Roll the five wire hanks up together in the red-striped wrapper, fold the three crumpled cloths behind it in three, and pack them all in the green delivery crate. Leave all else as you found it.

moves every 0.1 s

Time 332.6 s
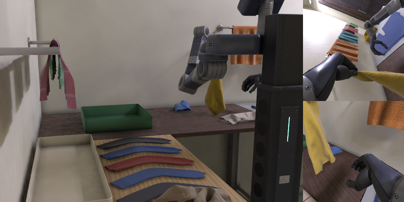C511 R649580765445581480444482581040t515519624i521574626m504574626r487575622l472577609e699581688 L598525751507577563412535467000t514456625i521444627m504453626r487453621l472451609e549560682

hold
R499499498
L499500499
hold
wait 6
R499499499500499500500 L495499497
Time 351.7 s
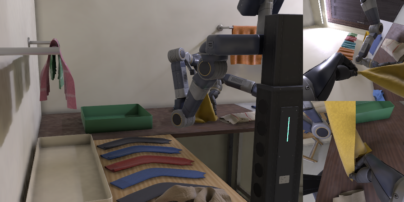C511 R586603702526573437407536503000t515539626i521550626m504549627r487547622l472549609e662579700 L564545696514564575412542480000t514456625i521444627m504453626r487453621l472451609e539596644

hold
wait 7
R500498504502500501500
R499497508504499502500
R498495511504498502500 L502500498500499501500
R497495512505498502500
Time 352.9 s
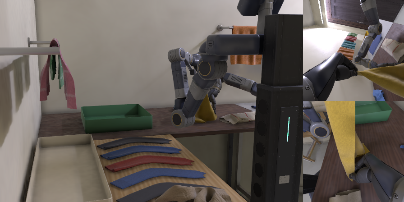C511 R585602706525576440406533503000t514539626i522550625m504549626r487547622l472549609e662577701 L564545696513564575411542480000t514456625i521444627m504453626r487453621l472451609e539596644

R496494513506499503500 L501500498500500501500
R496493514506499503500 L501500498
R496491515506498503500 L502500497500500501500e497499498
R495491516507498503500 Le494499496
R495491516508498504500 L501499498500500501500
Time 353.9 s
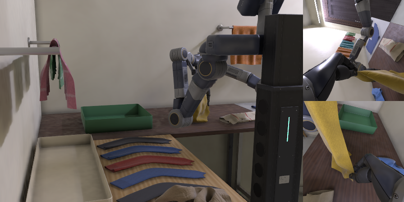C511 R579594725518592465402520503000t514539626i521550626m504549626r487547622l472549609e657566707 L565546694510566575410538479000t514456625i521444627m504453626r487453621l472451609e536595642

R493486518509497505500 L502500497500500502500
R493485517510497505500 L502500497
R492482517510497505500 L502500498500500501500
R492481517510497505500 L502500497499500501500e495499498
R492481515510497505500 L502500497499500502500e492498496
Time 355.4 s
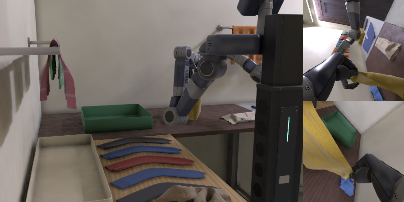C511 R563561748493598519401495490000t514540625i520550626m504549626r487547622l472549609e652549712 L567547691503568574408531476000t514456625i521444627m504453626r487453621l472451609e529593640

R492476500509497504500e499489502 L502500497500500502500
R493478499508497504500
R494479499508498504500 L502500498
R494480498507498504500 L502500497499500501500
R495480497507498504500 L502500497e494497496
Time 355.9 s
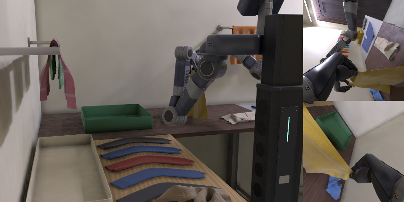C511 R559551749486594533402491485000t514540625i520550626m504549626r487547622l472549609e651544713 L567548690502568573407529476000t514455625i521444627m504453626r487453621l472451609e528592640

R495481497507498503500 L502500498500500501500e493497494
R496482497506498503500 L501500498t503479492e495498494
R496484497506498503500 L501500498500499501500
R496485497505498503500 L502500498
R497487497504498502500 L502500498500500501500
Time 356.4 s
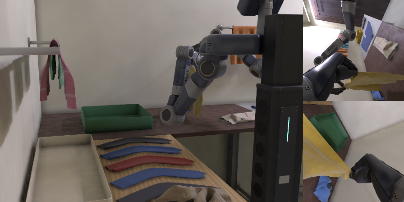C511 R555541748479588543403487480000t514540625i520550626m504549626r487547622l472549609e650541713 L567548689500568573407527475000t514455625i521444627m504453626r487453621l472451609e526591638

R498490497504499501500
R499494498 L501499498
R501498499501500501500
hold
hold
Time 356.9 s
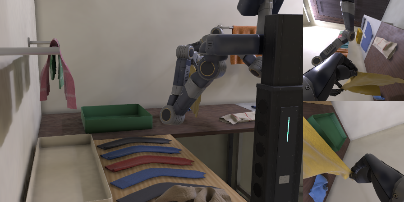C511 R554537747477586546403486478000t514540625i520550626m504549626r487547622l472549609e650541713 L567548689500568573407526475000t514455625i521444627m504453626r487453621l472451609e526591638

R501499499
hold
hold
L502499499
hold
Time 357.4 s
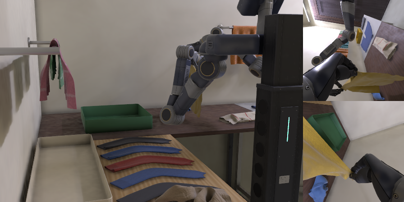C511 R554537747477586546403486478000t514540625i520550626m504549626r487547622l472549609e650541713 L568548689500568573407526475000t514455625i521444627m504453626r487453621l472451609e526591638

hold
hold
hold
hold
hold
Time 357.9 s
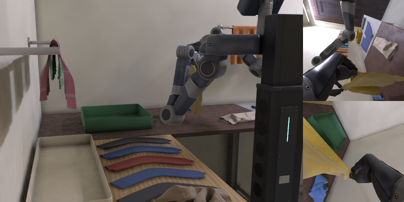C511 R554537747477586546403486478000t514540625i520550626m504549626r487547622l472549609e650541713 L568548689500568573407526475000t514455625i521444627m504453626r487453621l472451609e526591638

hold
hold
hold
hold
hold
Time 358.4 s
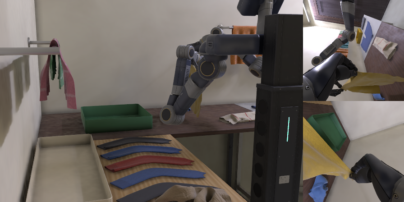C511 R554537747477586546403486478000t514540625i520550626m504549626r487547622l472549609e650541713 L568548689500568573407526475000t514455625i521444627m504453626r487453621l472451609e526591638

hold
R501499501 B499500500
R500499502 L501500501 B497500500
R500499504 L500500504 B495500500
R500499505 L499499505 B493500500
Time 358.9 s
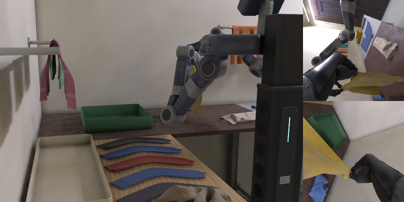C511 R554538747477586546403486478000t514540625i520550626m504549626r487547622l472549609e650540712 L568548689500568573407526475000t514455625i521444627m504453626r487453621l472451609e526591637

R499499508 L499499507 B491499501
R498499510 L498499509 B489499501
R498499511 L498499511 B488499501
R498498512 L498499512 B486500500
R497499513 L497499513 B485500500
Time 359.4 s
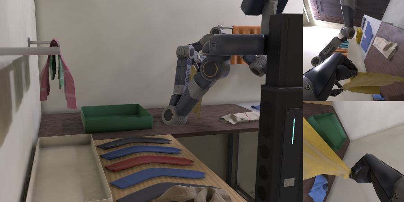C511 R554537747477586546404486478000t514540625i520550626m504549626r487547622l472549609e649538706 L568548689500568573407526475000t514455625i521444627m504453626r487453621l472451609e528590633

R497499514 L497499513 B485499501
R497499514 L497500514 B485499501
R498499515 L498500514500501501500 B484499501
R498500514 L498499513 B485500500
R498498512 L497499512500500500500 B486499501
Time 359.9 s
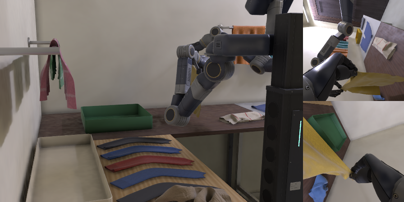C511 R554538747477586546404486477000t514540625i520550626m504549626r487547622l472549609e646534696 L568548689500569573406526476000t514455625i521444627m504453626r487453621l472451609e530589627

R498499512500501500500 L497499512 B487499501
R498500511 L498500511 B488499501
R500499509 L499500508 B490500500
R499499507 L499499506 B492500500
R499499505501500500500 L499499505 B494500500
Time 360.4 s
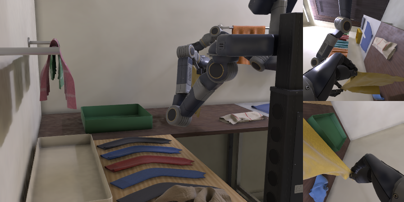C511 R554537747477586546403486478000t514540625i520550626m504549626r487547622l472549609e644529689 L568548689500569573407526475000t514455625i521444627m504453626r487453621l472451609e532588623

R500499503 B496500500
L501500501
hold
hold
hold
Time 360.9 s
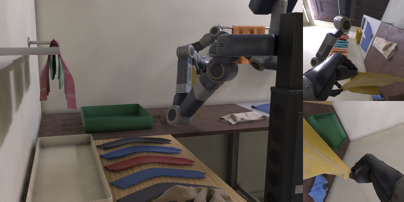C511 R554537747477586546403486478000t514540625i520550626m504549626r487547622l472549609e643529688 L568548689500569573407526475000t514455625i521444627m504453626r487453621l472451609e532588622

hold
hold
R504500499501500500500 L504499499
R507500499 L507499500
R511501500502500501500 L511500500501500500500
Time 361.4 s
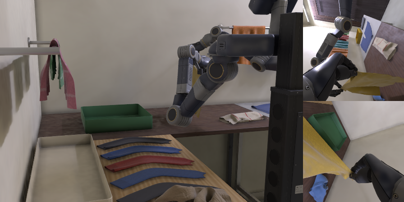C511 R555538747477585547403486478000t514540625i520550626m504549626r487547622l472549609e644530688 L569548689500568573407526475000t514455625i521444627m504453626r487453621l472451609e533588622

R515501501504500501500 L515500500
R518502501505500501500 L519500499501500501500
R520502501505500502500 L521499499
R522502502505500502500 L521499500501500500500
R522502502505499501500 L521500500502499500500
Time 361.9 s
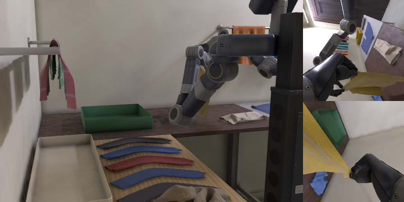C511 R565539749475580555404486477000t514540625i520550626m504549626r487547622l472549609e655539692 L579548690499567574407526475000t514455625i521444627m504453626r487453621l472451609e535588625

R521502502505499501500 L522500500
R520503502505500501500 L522500499502500500500
R519503502504500501500 L520500499
R518504501504500501500 L519501499501500501500
R514506501503500501500 L516504499501500501500
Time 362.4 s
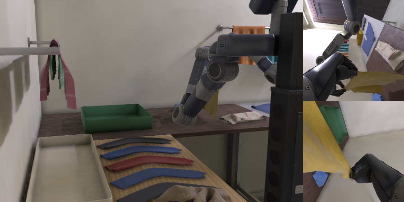C511 R575541750473574561404486475000t514540625i520550626m504549626r487547622l472549609e665547692 L590549691498565576407525475000t514455625i521444627m504453626r487453621l472451609e539589628

R510508501502500500500 L512506499
R505510500 L507509499
R501511500501500500500e504506499 L503511499
R498512499 L499512498
R495511498 L496511497
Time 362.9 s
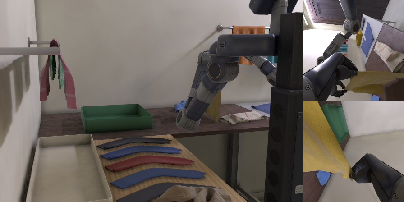C511 R576547750473573562404486475000t514540625i520550626m504549626r487547622l472549609e668552692 L592555691498565576407526475000t514455625i521444627m504453626r487453621l472451609e543593624

R492509498 L492510496
R490509497 L490510496
R490509496 L489509496
R489508497 L490508495
R488508497 L489508495
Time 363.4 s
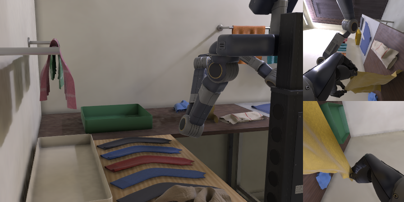C511 R570552749473573562404486475000t514540625i520550626m504549626r487547622l472549609e665554691 L586560689498565576407526475000t514455625i521444627m504453626r487453621l472451609e545598615

R488508496 L488509496
R488508496 L488509496
R488508496 L488508495
R487508496 L487508495
R486507495 L487508495
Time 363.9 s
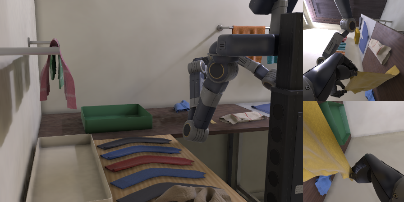C511 R563557747473573562404486475000t514540625i520550626m504549626r487547622l472549609e661555690 L579565687498565576407526476000t514455625i521444627m504453626r487453621l472451609e549602608

R486507495 L486508495
R487508496 L486508495
R487508496 L487508495
R487507496 L487508495
R487507496 L487508495
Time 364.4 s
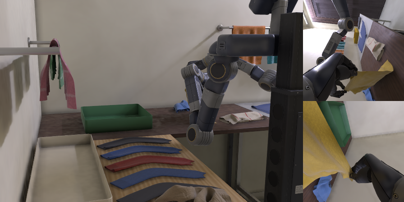C511 R555561745473573562404486475000t514540625i520550626m504549626r487547622l472549609e656556688 L571569685498564576407526475000t514455625i521444627m504453626r487453621l472451609e553604602

R487508495 L486508495
R487508495 L487508494
R487507496 L487508495
R488506496 L488507496
R491505497 L490506496
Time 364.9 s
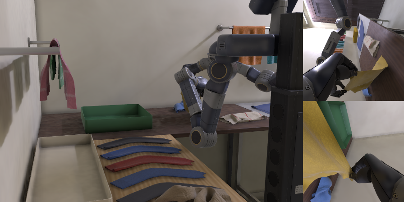C511 R548565743473573562404486475000t514540625i520550626m504549626r487547622l472549609e651556687 L564574683498564577407526476000t514455625i521444627m504453626r487453621l472451609e557605598

R494504498 L494504496
R497502499 L496502498
R499500499 L499501499
R500499499
hold
hold
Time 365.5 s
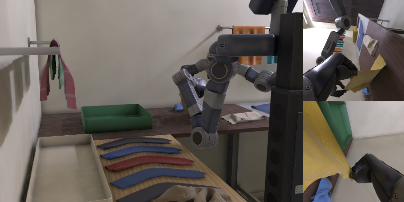C511 R546567743473573562404486475000t514540625i520550626m504549626r487547622l472549609e649556686 L562575683498564576407526475000t514455625i521444627m504453626r487453621l472451609e558606597

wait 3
L501499498
hold
R503500500e503498502 L503500499
R506501501 L506501500
R510502502 L510502501
R513503503 L513503502
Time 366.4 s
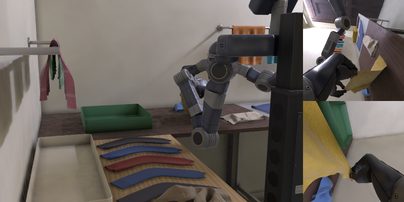C511 R548567743473573562404486475000t514540625i520550626m504549626r487547622l472549609e651557687 L563575683498564576407526475000t514455625i521444627m504453626r487453621l472451609e559606597

R516504504 L516504502
R518505504 L518506503
R519507504500500501500 L519507503499500502500
R518509504 L518508503
R517510504499500502500 L517510503499500503500
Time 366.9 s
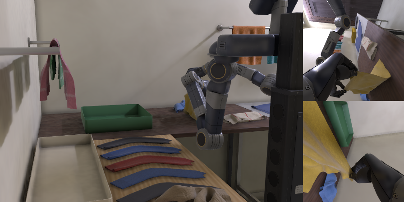C511 R557571745472573562404485475000t514540625i520550626m504549626r487547622l472549609e658562687 L572579686496565576406524475000t514455625i521444627m504453626r487453621l472451609e563607595

R517511504499500502500 L517511502499501504500
R517511504500500503500 L517511502499501505500
R515511503500500503500 L516512502499500504500
R514510503499500502500 L514510502499500504500
R511508502499500502500 L512508501499500503500
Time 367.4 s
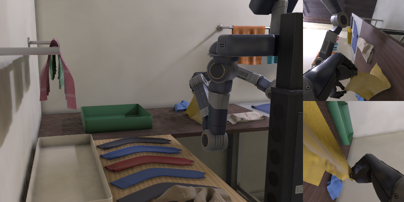C511 R565577747469573561405481475000t514540625i520550626m504549626r487547622l472549609e665569684 L580585688492566575405516475000t514455625i521444627m504453626r487453621l472451609e567607593

R508505502 L508506501500500502500
R505503501 L506504500500500502500
R503501500 L503502499
hold
hold
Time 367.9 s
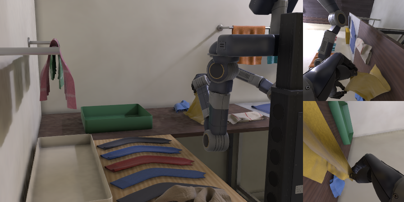C511 R567579748468573561405479475000t514540625i520550626m504549626r487547622l472549609e667571683 L583587688490566574404514475000t514455625i521444627m504453626r487453621l472451609e569607592

hold
hold
hold
R501499500
R502500500 L502500499
R504500501 L504501499499500501500
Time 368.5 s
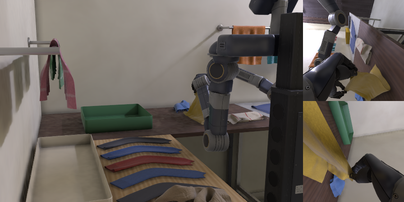C511 R567579748468573561405479475000t514540625i520550626m504549626r487547622l472549609e667571683 L583587688490566574404514475000t514455625i521444627m504453626r487453621l472451609e569607592

R506501501500500501500 L506502500499500502500
R509503501500500502500 L508502501499500503500
R511504502 L511504501499500504500
R512505503500500501500 L512505501499500505500
R512505503 L512507501499500504500
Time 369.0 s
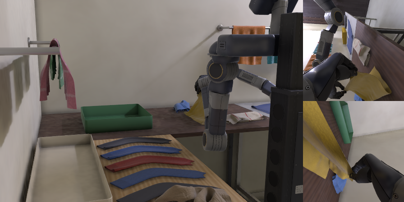C511 R572582750467572561406477475000t514540625i520550626m504549626r487547622l472549609e670574682 L587590690485567573404506474000t514455625i521444627m504453626r487453621l472451609e568607593

R511507502 L511508501
R510509501500500499500 L509509500500501501500
R508510501501500498500 L508510500
R506510501501500497500 L506510500500500499500
R504509501500500497500 L505508500
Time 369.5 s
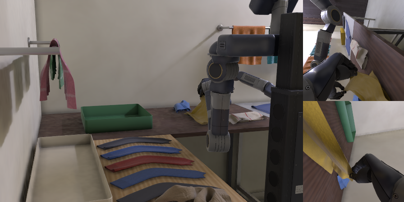C511 R577587751469573561405481475000t514540625i520550626m504549626r487547622l472549609e673576681 L591595691485567573403506475000t514455625i521444627m504453626r487453621l472451609e570608590

R503507500500500498500e502497502 L503506499500500499500
R502504500501500498500 L502504499
hold
R500500499
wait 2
R502503500 L502503499
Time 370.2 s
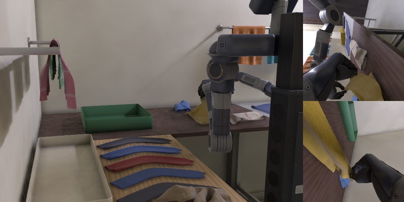C511 R577588751471573562405483475000t514540625i520550626m504549626r487547622l472549609e673575681 L592597691486567573404507475000t514455625i521444627m504453626r487453621l472451609e572607588

R503506500500500499500 L503506499
R504508500 L504507499
R504508500501499498500 L504507499
R504508500 L503508499
R502507500500500498500 L502507499500499499500
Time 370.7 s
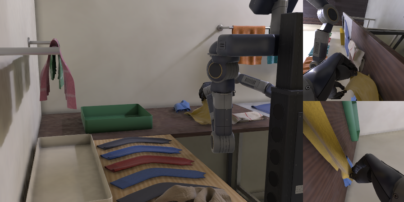C511 R579592751472573562404485474000t514540625i520550626m504549626r487547622l472549609e674577680 L594600691486567573404507475000t514455625i521444627m504453626r487453621l472451609e575607586

R497505499501500497500 L500505498501496496500
R491503497502500495500 L496502497502493493500
R489502496502500494500 L495501497502491491500
R489501497502500494500 L495501497502491490500e524494484
R489502497501500494500 L495501497502491490500e524493485
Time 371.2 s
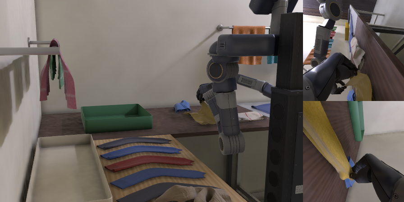C511 R576595750479574564404494474000t514540625i520550626m504549626r487547622l472549609e671574682 L592602691485567573409520463000t514455625i521444627m504453626r487453621l472451609e584605578

R490501497501500494500 L495500497503491491500e521493486
R490502496502500494500 L495501497502491491500e519493487
R490502496502500494500 L495501498502491491500e518493488
R490503497502500495500 L496501498502491491500
R490503497502500495500 L496502497502491491500
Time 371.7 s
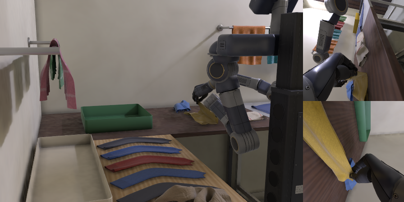C511 R570596749487574566403506474000t514540625i520550626m504549626r487547622l472549609e665570683 L589603690485566573421537450000t514455625i521444627m504453626r487453621l472451609e594601571

R490503497502500494500 L495502497502491491500
R490502496501500494500 L496501498502491491500e509494490
R491503497501500495500 L496501498502491491500e502495489
R491502497502500495500 L496501497502492492500e499496489
L497501498501495496500e499498493
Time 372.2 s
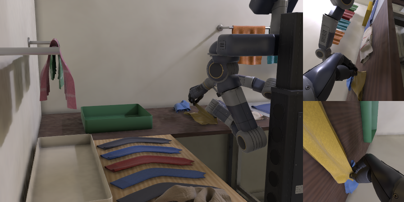C511 R566598748494573568404515475000t514540625i520550626m504549626r487547622l472549609e658566684 L587604689484566573436549441000t514455625i521444627m504453626r487453621l472451609e598598565

R499500499 L499500499501498499500
hold
L501500499500500500500
R499499499 L501500498500500499500
R496501498500500498500 L499500498501496496500
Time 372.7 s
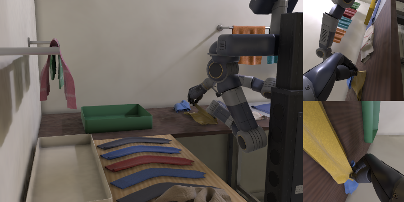C511 R565598748495573568405517475000t514540625i520550626m504549626r487547622l472549609e657566684 L586604689483566573440552439000t514455625i521444627m504453626r487453621l472451609e598597565

R493504497501500496500 L497501498502493493500e503496493
R491505496502500496500 L496502498502491491500e499496491
R491506497501500496500 L496502497502491490500e500496491
R491506497501500495500 L496502497502491491500e504495493
R491506497501500495500 L496502498502491491500e502496493
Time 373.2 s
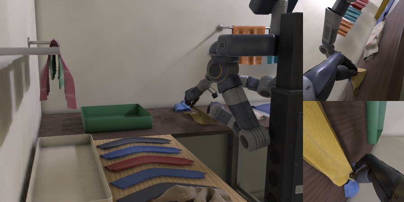C511 R560602746501572569406525475000t514540625i520550626m504549627r487547622l472549609e651563684 L584605688483566573459562434000t514455625i521444627m504453626r487453621l472451609e599595560

R492506497502500496500 L497503498502492492500e497498493
R494507497502500496500 L497503498502493493500
R495508498501500496500 L497503498502493493500
R495509498501500496500 L498502498502493493500
R494509498501499495500 L498503499501493493500
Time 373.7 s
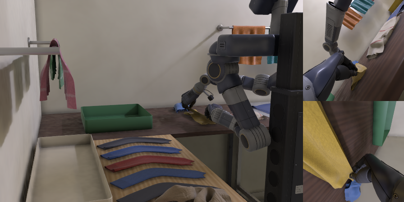C511 R557606745507570571409533476000t514541625i520551626m504549627r487547622l472549609e644561682 L582607688482566573478570431000t514455625i521444627m504453626r487453621l472451609e599594557

R495508498501499495500 L498503499501493494500
R497504498 L498501498501496496500
hold
L501499499
hold
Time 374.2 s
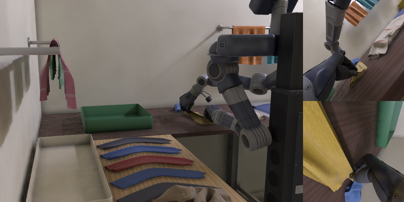C511 R555608745509569572410537476000t514541625i520550626m504549627r487547622l472549609e640560680 L581608688482567572487571431000t514455625i521444627m504453626r487453621l472451609e599593556

Lm501504497
Lt502488495i499510496m500499498r500496501l499496500
Lt501504499i500498499m500492500r500492500l499490501
Lt501514500i500491500m500488501r500482501l500485500
Lt501517500i500491499m500485501r500487500
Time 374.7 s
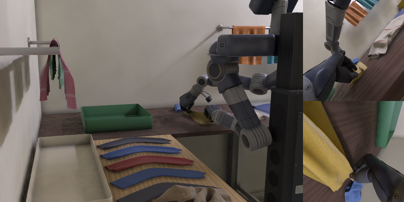C511 R555608745509569572410537476000t514541625i520551626m504549627r487547622l472549609e640560680 L581608688482567572487571431007t515463625i521438627m504443626r487440622l472439610e599593556

Li500495499m500489500r501492500
Lt500505500l501496500
Lm500499500
Ll500498500
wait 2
Le494502500
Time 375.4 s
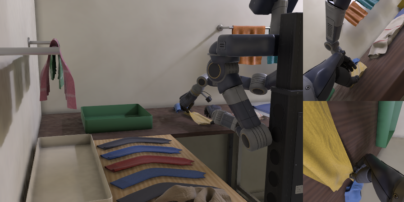C511 R555608745509569572410537476000t514541625i520551626m504549627r487547622l472549609e640560680 L581608688482567572487571431020t515471625i521435626m504436626r488436622l472433609e599593556

Le490503499
Le491503499
R501500499 L500500499e493502500
Le494502500
Le494502500
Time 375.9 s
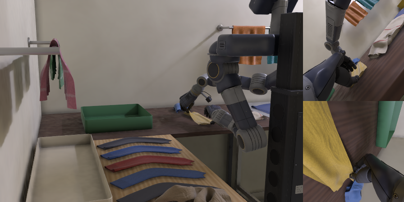C511 R555608745509569572410537476000t514541625i520551626m504549627r487547622l472549609e640560680 L581608688482567572487571431020t515471625i521435626m504436626r488436622l472433609e595594556

L500499498
L500499497
R500499499 L500498494e498498496
R499499499501500499500 L500496491e499496493
R498499498501500498500 L499494490499500501500e502495492
